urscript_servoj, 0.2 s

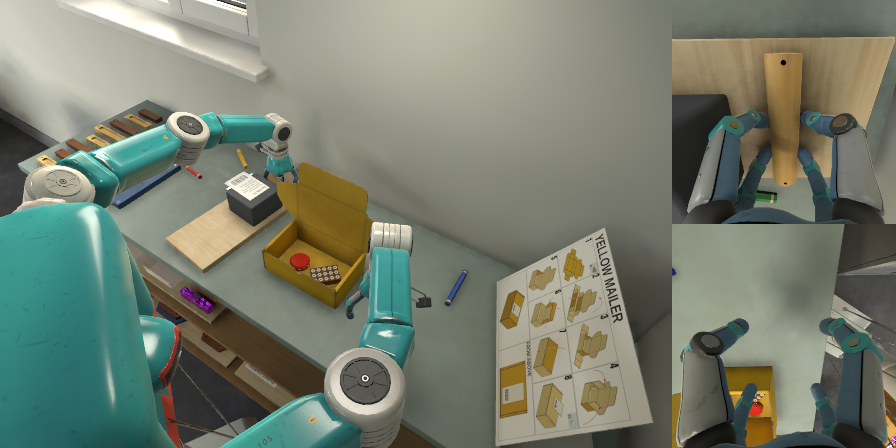R joints 90 15 -80 56 -87 83 73, 533 -11 953, 0 0 -100, -96 27 0, 99, tips 0 -56 123, 57 0 124, 0 56 123, -56 0 123. L joints 64 55 -88 30 110 -68 -128, 534 577 831, 0 0 -100, 37 93 0, 47, tips 0 33 124, 29 0 124, 0 -27 124, -30 0 124. Torso joints 475. Base. Camera 228 -388 1699, 32 62 -72, 90 -44 3
servoj([1.5731, 0.2638, -1.4033, 0.9732, -1.5201, 1.4483, 1.2768]) # right
rq_move(55) # right
set_thumb([0.000, -0.056, 0.123]) # right
set_index([0.057, 0.000, 0.124]) # right
set_middle([0.000, 0.056, 0.123]) # right
set_ring([-0.056, 0.000, 0.123]) # right
servoj([1.1207, 0.9655, -1.5316, 0.5234, 1.9264, -1.1905, -2.2303]) # left
rq_move(160) # left
set_thumb([0.000, 0.033, 0.124]) # left
set_index([0.029, 0.000, 0.124]) # left
set_middle([0.000, -0.027, 0.124]) # left
set_ring([-0.030, 0.000, 0.124]) # left
set_torso([0.475])
set_base([0.000, 0.000, 0.0000])

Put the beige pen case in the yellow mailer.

servoj([1.5733, 0.2618, -1.4033, 0.9696, -1.5198, 1.4487, 1.2752]) # right
rq_move(54) # right
set_index([0.057, 0.000, 0.123]) # right
set_middle([0.000, 0.057, 0.123]) # right
servoj([1.1192, 0.9609, -1.5310, 0.5146, 1.9274, -1.1919, -2.2350]) # left
rq_move(200) # left
set_thumb([0.000, 0.020, 0.123]) # left
set_index([0.023, 0.000, 0.123]) # left
set_middle([0.000, -0.028, 0.123]) # left
set_ring([-0.029, 0.000, 0.123]) # left
set_base([0.000, 0.000, 0.0004])
